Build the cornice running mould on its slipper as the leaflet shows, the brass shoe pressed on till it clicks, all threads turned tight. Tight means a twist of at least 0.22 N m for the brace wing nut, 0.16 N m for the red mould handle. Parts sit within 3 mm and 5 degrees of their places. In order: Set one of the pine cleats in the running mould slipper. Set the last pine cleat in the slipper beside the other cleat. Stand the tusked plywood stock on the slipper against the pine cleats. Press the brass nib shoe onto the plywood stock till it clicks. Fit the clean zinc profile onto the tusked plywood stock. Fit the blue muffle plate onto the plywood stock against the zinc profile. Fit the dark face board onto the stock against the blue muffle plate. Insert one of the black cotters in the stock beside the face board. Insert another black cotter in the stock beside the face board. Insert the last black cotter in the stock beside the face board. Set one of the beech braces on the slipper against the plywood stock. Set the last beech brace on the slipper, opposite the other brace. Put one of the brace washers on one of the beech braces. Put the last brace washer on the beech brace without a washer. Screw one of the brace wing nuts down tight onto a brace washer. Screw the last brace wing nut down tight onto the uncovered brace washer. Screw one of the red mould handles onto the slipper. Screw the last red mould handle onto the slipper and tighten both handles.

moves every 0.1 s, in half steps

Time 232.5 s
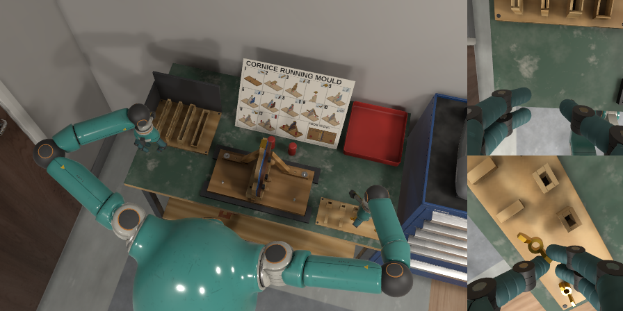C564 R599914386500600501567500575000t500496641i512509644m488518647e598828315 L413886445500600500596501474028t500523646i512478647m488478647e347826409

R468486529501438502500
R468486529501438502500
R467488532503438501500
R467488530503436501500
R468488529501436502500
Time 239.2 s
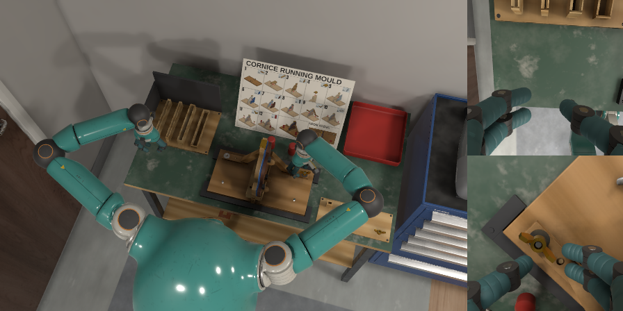C564 R549915435500600499417499444032t500478644i512526646m488527647e590841373 L413886445500600500596501474028t500523646i512478647m488478647e347826409

R510500494t500496501i500500501
R512500491
R512500482500498500500
R509500467502496499500t500499500i500499500
R504500454502494499500
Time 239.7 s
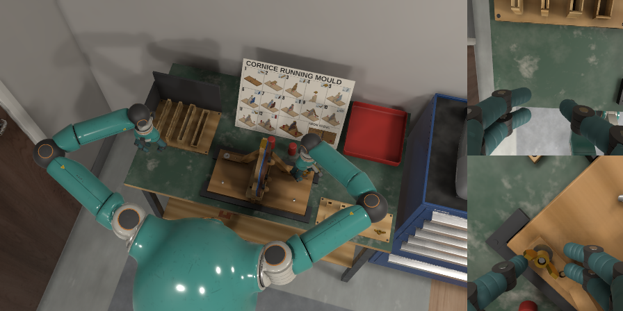C564 R552916430500600500418500442036t500474645i512526647m488527647e592841369 L413886445500600500596500474028t500523646i512478647m488478647e347826409

R488500453500492500500
R472502460498492501500
R459502482498492501500
R455500505498492501500
R463500527500492500500t500504500
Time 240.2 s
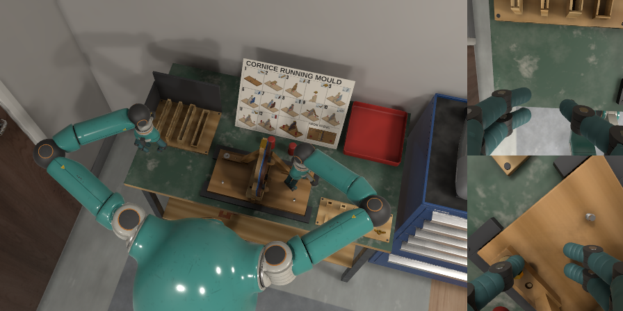C564 R545916423500600499423499437039t500471646i512526647m488527647e593841368 L413886445500600500596501474028t500523646i512478647m488478647e347826409

R480500544500492500500e478500538
R507500547500492500500t500502500
R528500540500492500500
R544500520500492500500t500498500
R550500496500492500500t500496501
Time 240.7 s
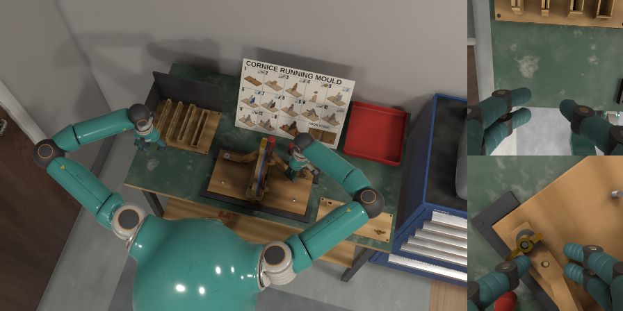C564 R547916432500600499428499431032t500477645i512526647m488527647e590841372 L413886445500600500596501474028t500523646i512478647m488478647e347826409

R540500472502492499500
R521500455502494499500t500495501
R497502452500494500500
R475502458498492501500
R460500479498492501500t500502499
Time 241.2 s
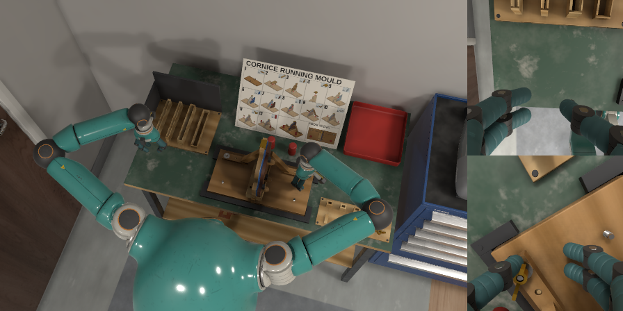C564 R550916423500600500433500426041t500469646i512526647m488527647e595840364 L413886445500600500596501474028t500523646i512478647m488478647e347826409

R454500503500492500500t500504499
R463500525500492500500t500505499
R476498544500492500500t500505499e477498541
R502498549500492500500e485500527
R525500542500492500500e492502514
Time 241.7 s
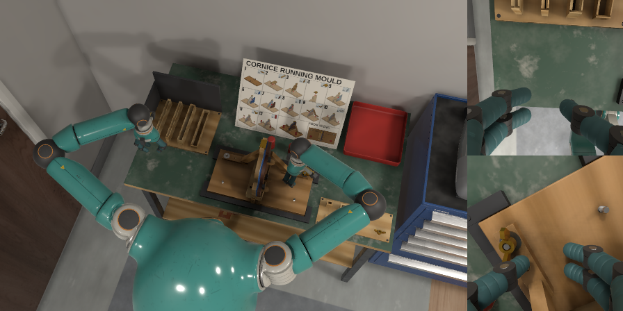C564 R544915429500600499438500422033t500476645i512526647m488527647e590841372 L413886445500600501596501474028t500523646i512478647m488478647e347826409

R544502520501492502500
R551500498501490502500t500496501
R541500473500492500500
R524500456499494498500t500496501
R501502452499492498500t500498501
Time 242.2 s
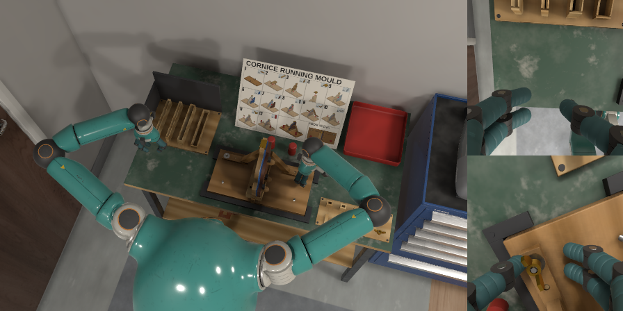C564 R553916427500600500444499417038t500471646i512526647m488527647e594840365 L413886445500600500596500474028t500523646i512478647m488478647e347826409

R478502459500492500500
R460500479500492500500t500502500
R455500500500492500500t500504499
R460500524500492500500t500505499
R475498542501492502500t500504499
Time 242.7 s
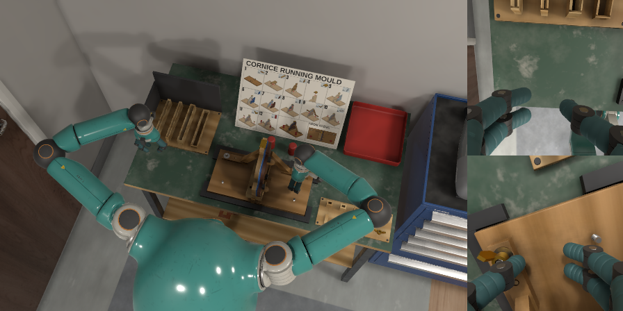C564 R545916423500600500450500414036t500473646i512526647m488527647e593841367 L413886445500600500596501474028t500523646i512478647m488478647e347826409

R499500548501492502500
R525500542500492500500t500499500e489496517
R543500522500492500500t500497500e502494495
R549500500500492500500
R542502475500492500500t500496501
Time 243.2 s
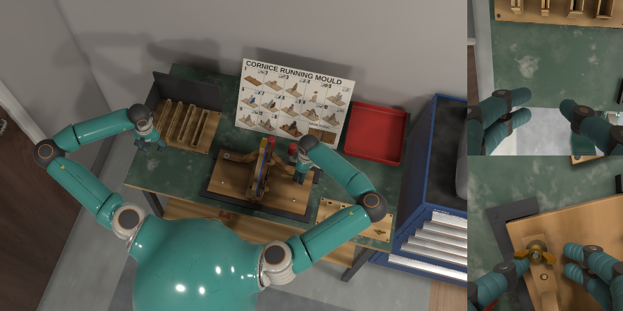C564 R551916430499600499457499410034t500475645i512526647m488527647e592841369 L413886445500600500596500474028t500523646i512478647m488478647e347826409

R529500459500492500500
R503500452500492500500
R479502457500494500500
R463502476500494500500
R454500498500492500500t500504499
